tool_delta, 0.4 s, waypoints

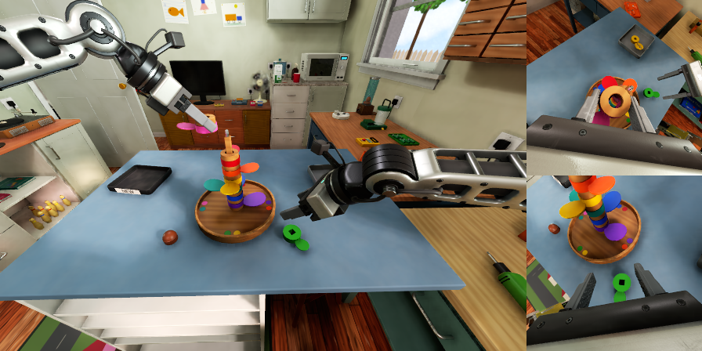R 76 305 299, -51 76 41, 63 0 78, 69. L -135 142 409, 54 77 34, 54 -1 -84, 49. Base. Head 8 36. Camera 430, 0 59 81, 100 0 0

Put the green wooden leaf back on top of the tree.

R435509518508499491500 L541530508493500510492
